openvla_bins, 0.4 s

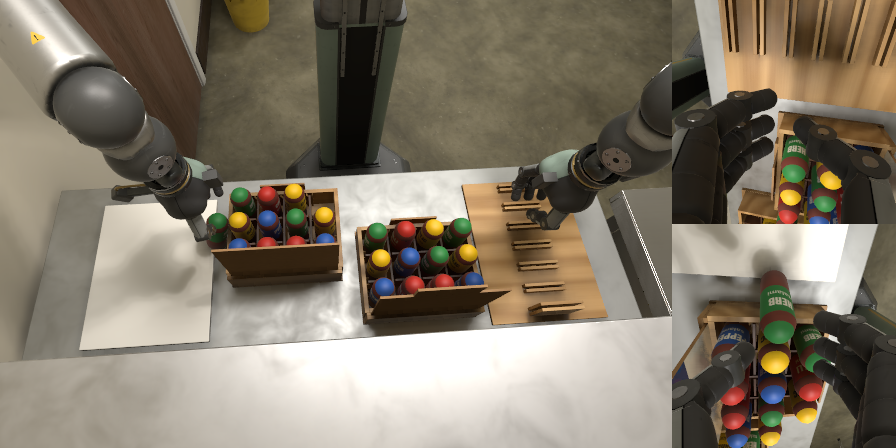R -223 -23 669, 1 27 96, -22 -94 27, 48, tips 0 -33 145, 23 32 147, 0 32 147, -23 32 147. L 340 -36 670, -2 24 97, 5 97 -24, 15, tips 0 17 145, 23 -15 146, 0 -15 146, -23 -15 146. Base. Camera 769, 1 -39 -92

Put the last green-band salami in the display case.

129 128 131 130 111 102 97 128 128 128 128 128 128 128 128 128 128 128 128 128 128 128 128 128 128 30 128 128 128 128 128 128 128 128 128 128 128 128 128 128 128
